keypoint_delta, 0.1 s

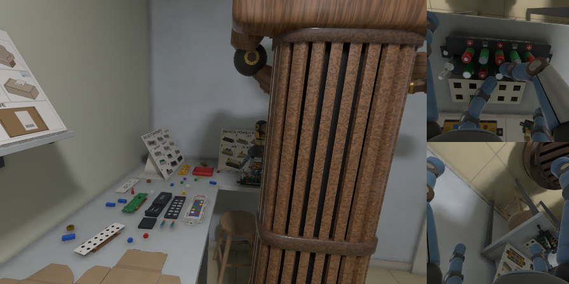R 751 266 1224, 0 100 0, -100 0 9, 195, tips 0 -110 179, 109 0 179, 0 109 179, -109 0 179. L 281 487 1317, -3 100 -2, -73 -4 -68, 13, tips 0 17 177, 116 0 177, 0 -16 176, -126 0 173. Base. Camera 553, 1 23 97, 100 -4 0

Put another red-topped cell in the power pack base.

R500500500r500500500 L501486502497501497503501504t500502500i513500493m500497501r491500494 B500500500
